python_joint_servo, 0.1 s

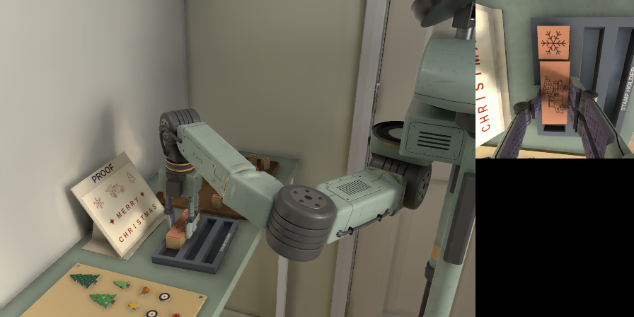R joints -77 98 80 109 81 95 47, 666 175 45, 5 1 -100, -98 -17 -5, 35. Torso joints 585. Base. Camera 170 936 633, 38 -82 -42, -91 -42 0
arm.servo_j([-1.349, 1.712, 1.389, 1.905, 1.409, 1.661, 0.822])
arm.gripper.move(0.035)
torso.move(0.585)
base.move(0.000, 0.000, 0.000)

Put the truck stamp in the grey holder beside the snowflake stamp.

arm.servo_j([-1.324, 1.711, 1.404, 1.872, 1.394, 1.679, 0.830])
arm.gripper.move(0.001)
